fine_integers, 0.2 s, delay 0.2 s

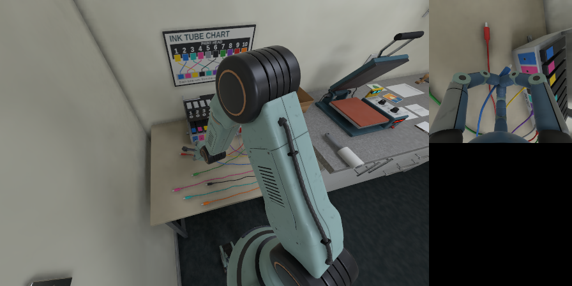R 511 160 909, 63 17 -75, 58 -75 32, 1, tips 0 -9 133, 5 3 130, -8 6 133. Base. Head -14 52. Camera 43 191 1556, 60 -15 -78, -25 -97 0
51081,15951,90911,26550,10818,10654,56,0,-909,13285,512,304,13049,-773,602,13303,0,0,0,-2509,8993

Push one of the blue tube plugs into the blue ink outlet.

53614,15992,90045,26852,6992,10262,0,0,192,12474,-588,-394,12139,624,-396,12094,-3,2,0,-2514,8990
